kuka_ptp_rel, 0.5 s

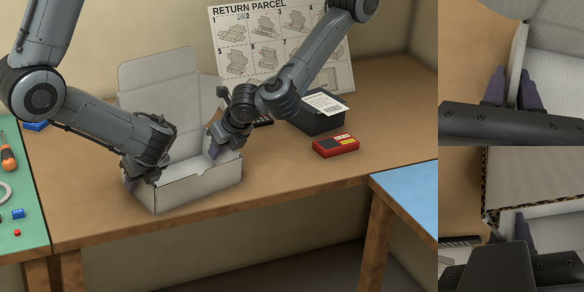R joints -4 28 -89 87 55 -48 -130, 181 -120 39, 50 -5 -87, 11 99 0, 16. L joints 7 31 -98 88 43 -48 -124, 208 105 33, 50 -7 -87, -11 -99 1, 23. Torso joints 687. Base. Camera -847 821 917, 63 -58 -53, -67 -74 2

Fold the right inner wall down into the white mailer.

R: PTP_REL {A1 -0.01, A2 -0.01, A3 0.20, A4 -0.47, A5 -0.94, A6 0.39, A7 0.72}
R: GRIP(6.9)
L: PTP_REL {A1 0.01, A2 0.06, A3 -0.01, A4 0.09, A5 0.03, A6 -0.03, A7 -0.03}
